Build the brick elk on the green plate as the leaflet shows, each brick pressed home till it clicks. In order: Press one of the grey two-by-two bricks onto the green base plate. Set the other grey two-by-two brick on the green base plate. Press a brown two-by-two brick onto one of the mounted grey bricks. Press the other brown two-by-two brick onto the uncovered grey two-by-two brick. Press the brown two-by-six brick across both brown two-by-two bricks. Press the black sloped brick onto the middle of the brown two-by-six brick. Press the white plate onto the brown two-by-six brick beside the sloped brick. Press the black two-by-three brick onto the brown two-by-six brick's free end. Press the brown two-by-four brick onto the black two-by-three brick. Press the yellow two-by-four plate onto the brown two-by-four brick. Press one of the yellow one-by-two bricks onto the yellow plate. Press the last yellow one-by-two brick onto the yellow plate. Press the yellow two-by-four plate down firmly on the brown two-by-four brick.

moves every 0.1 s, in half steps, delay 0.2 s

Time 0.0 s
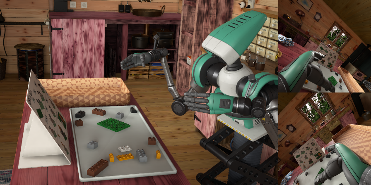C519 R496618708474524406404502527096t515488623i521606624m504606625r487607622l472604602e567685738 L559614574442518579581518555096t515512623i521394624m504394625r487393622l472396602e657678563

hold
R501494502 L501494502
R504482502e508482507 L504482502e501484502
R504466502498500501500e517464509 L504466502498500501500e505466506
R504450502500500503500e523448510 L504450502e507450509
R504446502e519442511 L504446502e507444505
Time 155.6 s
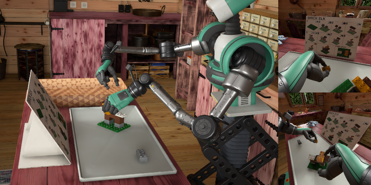C519 R471634669548579461436500423032t515514624i515579625m506543574r490541564l478539559e542604732 L470648623459581543572500569002t515465624i516440625m507455563r490457556l478458551e563640562

Rr500499501 L487480587498480501500e454472587
R501500504r500499501 L491490573499484498500e471478579
L494498551500488500500e482480552
L496506531e488484527
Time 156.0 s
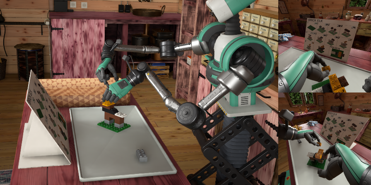C519 R471633673548579461436500423033t515514624i515579625m506543574r490540566l478539559e542604733 L467644641453581535561501579002t515465624i516440625m507455563r490457556l478458551e553634580

L500508513500498500500e495492509
Lt502483494i503517493e497498502
L500500500
hold
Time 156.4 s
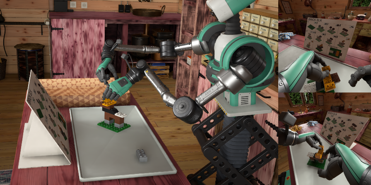C519 R471633673548579461436500423033t515514624i515579625m506543574r490540566l478539559e542603733 L466645645451581533558502581002t515465624i516440625m507455563r490457556l478458551e552632583

hold
R500498500 L503504500501504502500
L503510500501506504500
L503512500501504504500
L501508502
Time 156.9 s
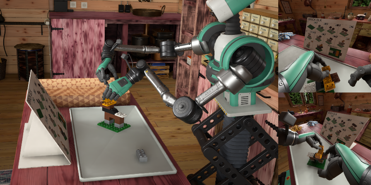C519 R471633673548579461436500423033t515514624i515579625m506543574r490540566l478539559e542603732 L467646646451580534560502580002t515465624i516440625m507455563r490457556l478458551e552633582

L500506500
L500506500
L500506500
L502506499
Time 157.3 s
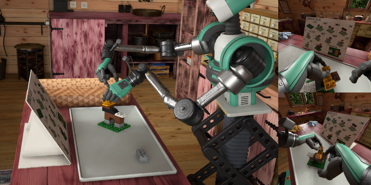C519 R471633673548579461436500423033t515514624i515579625m506543574r490540566l478539559e542603732 L467648646451579535561502580002t515465624i516440625m507455563r490457556l478458551e553634582

hold
hold
hold
L500506500
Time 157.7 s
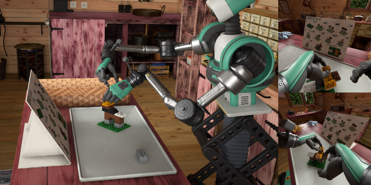C519 R471633673548579461436500423033t515514624i515579625m506543574r490540566l478539559e542603732 L467648646450579535561502579002t516465624i516440625m507455563r490457556l478458551e553634582

L500508500
L501510502
L501512502
L501512502
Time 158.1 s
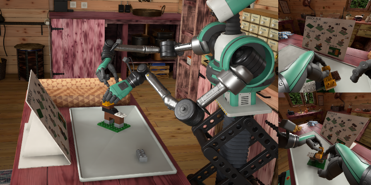C519 R471633673548579461436500423033t515514624i515579625m506543574r490540566l478539559e542603732 L467649646450579535561503579002t516465624i516440625m507455563r490457556l478458551e554634582

hold
hold
R496498508t500494500i500506500 L500508500
R494496518t500489500i500512500 L499504498t500488496i502514496
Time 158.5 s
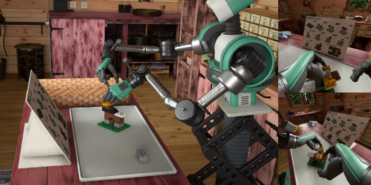C519 R471633673548579461436500423033t515514624i515579625m506543574r490540566l478539559e542603732 L467649646450579536561503579002t516465624i516440625m507455563r490457556l478458551e554634582

R489492534t500487500i500514500 L499502498t500496499i501505499
R486488547 L499500498t500501500i500499500
R482484558 L500500500t500501500i500499500
R480484562 L500498500t500501500i499498500
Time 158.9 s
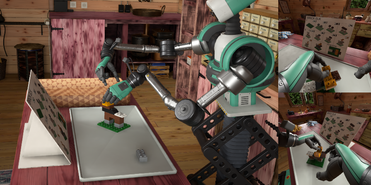C519 R469632679548578460436500423052t515501624i515594625m506543574r490540566l478539559e542602732 L467649646450579535561502579004t516466624i516439626m507455563r490457556l478458551e554634582

R481484563 L500492500t500502500i499498500
R483484559 L500484500t500505500i500496500m500500502r500501501l500501501
R485486550 L500476500t500505500m500499504r500501502l500501504
R489490534 L500472500500502500500m500501506r500502506l500501503
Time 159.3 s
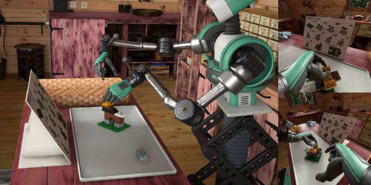C519 R465629692548578460436500423054t515500624i515594625m506543574r490540566l478539559e539598730 L467648646451579535561502580008t516469624i515436626m507455563r490458556l478459551e553634582

R493494521 L500474500497508500500m500503506r500501504l501501506
R495496514502500499500 L500480500496516501500m500502505l501501504
L499484498492524503500t499501500m500500505r500500502l501501504e492494468
L499486498490532503500m500500502r500500502l500500502
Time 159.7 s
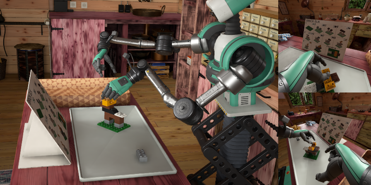C519 R463627697548578460436500423054t515500624i515594625m506543574r490540566l478539559e536596728 L467643646453580537565504576012t516472624i515434626m507457571r490459561l478460557e552633581

R502500499 L499488498488536501500m500500502r500500502
L499490498488536501500r500500502
L500488500490536503500r500500502l501500501
L500488500490536503500r500500502
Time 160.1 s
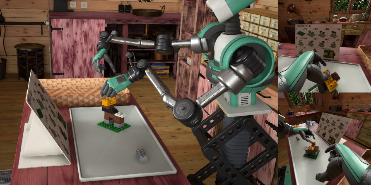C519 R463627697548578461436501423054t515500624i515594625m506543574r490540566l478539559e536596728 L467641646461582541581510558012t515473624i515434626m507457573r490459564l478461559e551631573

L498488501490536503500
L498490501488538501500
L500490503488538501500e488480466
L500490503490536503500e490478467
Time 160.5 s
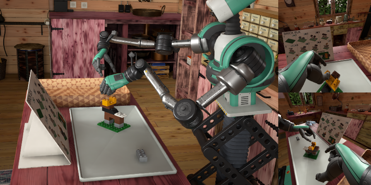C519 R463627697548578461436501423054t515500624i515594625m506543574r490540566l478539559e536596728 L467639646470585543593515534013t515473624i515434626m507457574r490459565l479461560e550629566

L502492506490536503500
L503496508488536501500
L505502506488536501500
L502502506488536501500
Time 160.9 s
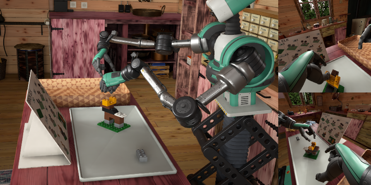C519 R463627697548578461436501423054t515500624i515594625m506544574r490540566l478539559e536596728 L467637647480588542598518507013t515473624i515434626m507457574r490459565l479461560e548625561

L502506506488538501500
L502506506488538501500
L502506506488536501500
L501506504490536503500
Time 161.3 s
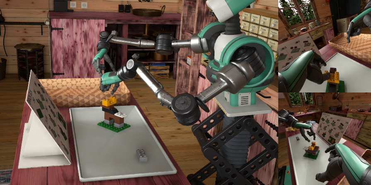C519 R463627697548578461436501423054t515500624i515594625m506543574r490540566l478539559e536596728 L468639649490592539596519479013t515473624i515434626m507457574r490459565l479461560e546621558

L501506504491536502500
L501506504491536502500
L502506506491532502500
L502504503491526502500
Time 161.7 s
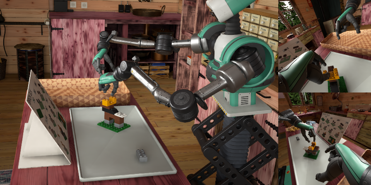C519 R463627697548578461436501423054t515500624i515594625m506544574r490540566l478539559e536596728 L469640649498594534587518454013t515473624i515434626m507457574r490459565l479461560e543617557

L502504503493518501500
L501504502496512501500
L501504502
hold
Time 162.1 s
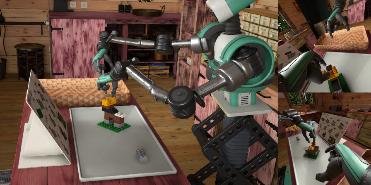C519 R463627697548578461436501423054t515500624i515594625m506543574r490540566l478539559e536596728 L469641650502596529580516442013t515473624i515434626m507457574r490459565l479461560e542615558

hold
Lt504498500i499497500m499499502
Lt527487498i500481501m499499514r500501507l500501501
Lt546467486i501451492m497470546r499493532l500500514
Lt546450469i506436477m497419543r494453553l492480539
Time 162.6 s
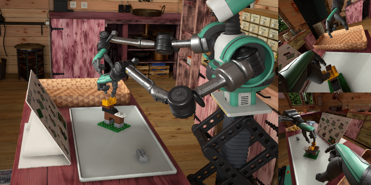C519 R463627697548578461436501423054t515500624i515594625m506543574r490540566l478539559e536596728 L469642650502596529579516441013t523470625i515428626m506457578r490460567l479461560e542615559

Lt521443457i509449474m497399513r494408533l483437537
Lt494453462i509473481m501426485r494410501l481420509
Lt489474478i506489490m502469482l488440486
Lt494492493i502500500m502493495l497476485
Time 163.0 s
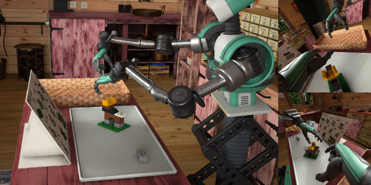C519 R463627697548578461436501423054t515500624i515594625m506543574r490540566l478539559e536596728 L469642650502596529579516441032t567408582i523362602m503359613r484377615l462404603e542615559

Lt499507506i495522518m500520513r500505504
Lt494522513i491555529m499568516r502543517l502516510
Lt482535512i492580521m501596482r505586498l510559512
Lt470543501i498569506m502576454r506584460l517577483
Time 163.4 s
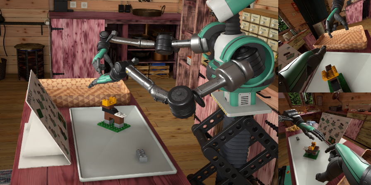C519 R463627697548578461436501423054t515500624i515594625m506543574r490540566l478539559e536596728 L469642650502596529579516441010t557407583i520382619m504381623r483376614l460384592e542615559

Lt472535494i501540497m503534455r505550451l514558460
Lt481522493i501516496l510521465
Lt492508496i500504499m500501493
Lt496503497i500504499r500500494l501500495
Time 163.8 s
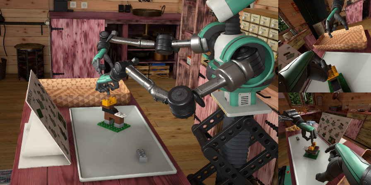C519 R463627697548578461436501423054t515500624i515594625m506543574r490540566l478539559e536596728 L469642650502596529579516441000t526452583i517449625m506456577r490460573l477461566e542615559

L500504500499500498500t498502499i500499500l500500496
L500512500499500496500i500501500r500499496
L500520500499500496500
L500528500i500501500e500502500
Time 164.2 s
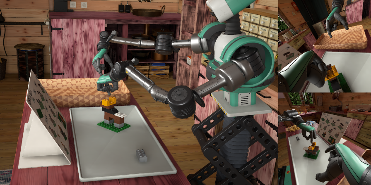C519 R463627697548578461436501423054t515500624i515594625m506543574r490540566l478539559e536596728 L469643650503596528579515441000t522455581i517452625m506457575r490460567l478461560e542615559

L500528500
L499526498
L500522500
L502518499
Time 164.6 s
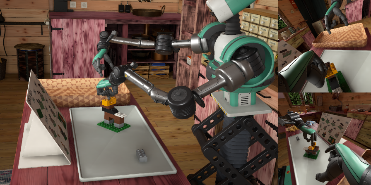C519 R463627697548578461436501423054t515500624i515594625m506543574r490540566l478539559e536596728 L469648650504596528579514441000t522456581i517452625m506457575r490459566l477461560e542616559

L502514499
L500516500i500499500
L500524500
L502532499
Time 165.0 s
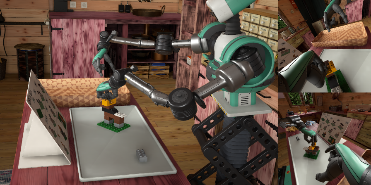C519 R463627697548579461436500423054t515500624i515594625m506543574r490540566l478539559e536596728 L469651650504596529579515441000t522456581i517454624m506457575r490459566l477461560e543617559

L502536499
L502540499i500499501
L502542499
Li499496501
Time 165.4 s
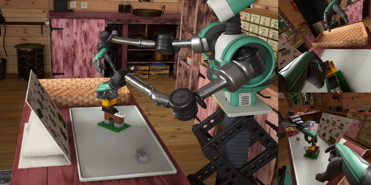C519 R464627697548579461436500423054t515500624i515594625m506543574r490540566l478539559e536596728 L468651650502595530579516441000t521457580i518456623m506457575r490459566l477461560e543618560

L506544498i498493502
Li498492503
hold
Li498492503
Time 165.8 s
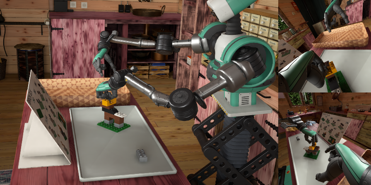C519 R464627697548579461436500423054t515500624i515594625m506543574r490540566l478539559e536596728 L468651650502595530579517441000t522456581i518456623m506457575r490459566l477461560e543618560

L503536498
L503520498i498492503
L503510498
L502502499i498492502
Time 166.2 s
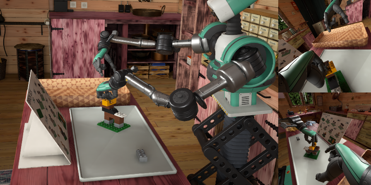C519 R464627697548579461436500423054t515500624i515594625m506543574r490540566l478539559e536596728 L469651650503596529579516441000t522456581i517454624m506457575r490459566l477461560e543618559

L500494500
L500484500
L501470502i499493502
L501460502i499497501
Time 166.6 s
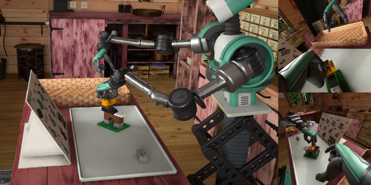C519 R463627697548578461436501423054t515500624i515594625m506543574r490540566l478539559e536596728 L469650650504596528579514441000t522456581i517451625m506457575r490459566l477461560e542617559

L508454497i500502499
L518452491i501505499
L535452480
L552456469i500502500
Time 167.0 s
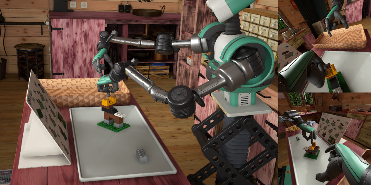C519 R463627698548578461436500423054t515500624i515594625m506543574r490540566l478539559e536596728 L471641649504596528579514441000t522456581i517451625m506457575r490459566l477461560e542615558

L572466462i500501500e525496437
L584476455
L587484455
L578490459
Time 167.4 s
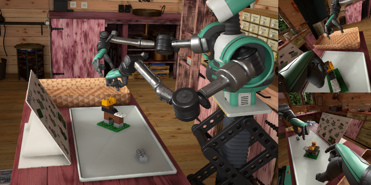C519 R463627697548578461436501423054t515500624i515594625m506543574r490540566l478539559e536596728 L484633642504596528580514441000t522456581i517452624m506457575r490459566l477461560e547614545

L559496469
L540498479
L521500488499500498500
hold
